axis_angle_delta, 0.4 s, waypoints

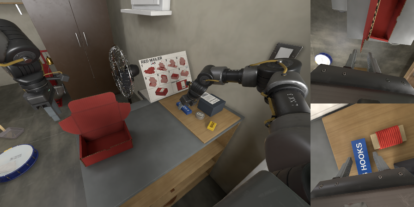R 615 -490 895, 40 1 -92, 2 -100 0, 62. L 629 150 1074, 0 -3 -100, -100 1 0, 32. Base. Camera 127 -38 1417, 71 -35 -62, -44 -90 0

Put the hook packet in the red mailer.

right position: 0.0 0.0 -0.4; rotation: 0.05 -0.12 -0.99 0.5
left position: 0.0 -0.1 0.0; rotation: 0.24 -0.58 0.78 0.6
base: 0.0 0.0 0.0
